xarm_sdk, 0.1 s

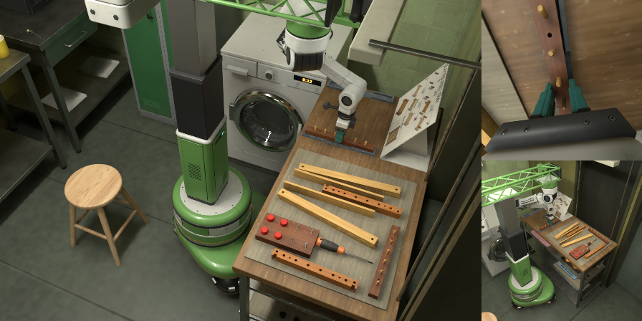R 467 199 896, -4 -1 -100, -1 100 -1, 29. Base. Camera 673 -1287 2311, -28 62 -73, 91 40 -1
arm.set_servo_cartesian([467.1, 199.3, 896.3, -179.6, -2.4, -179.3])
arm.set_gripper_position(265)
base.move(0.0, 0.0, 0.0)

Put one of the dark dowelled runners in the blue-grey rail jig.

arm.set_servo_cartesian([469.9, 200.4, 892.5, -179.9, -0.5, -179.4])
arm.set_gripper_position(1)
base.move(0.1, 0.2, 0.0)
